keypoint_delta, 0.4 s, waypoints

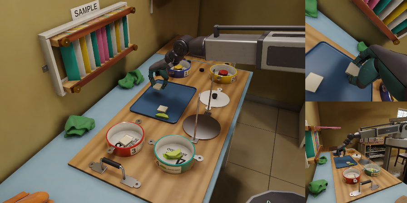R 11 552 902, 0 100 0, -85 0 53, 32, tips 15 21 122, 23 68 123, 6 68 124, -8 29 67, -16 31 59. Base. Camera 640, -1 58 81, 100 2 0

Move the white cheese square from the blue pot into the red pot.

R443499368486500506513500494t501510498i499495499m500495499r500500498l501500501 B500500500
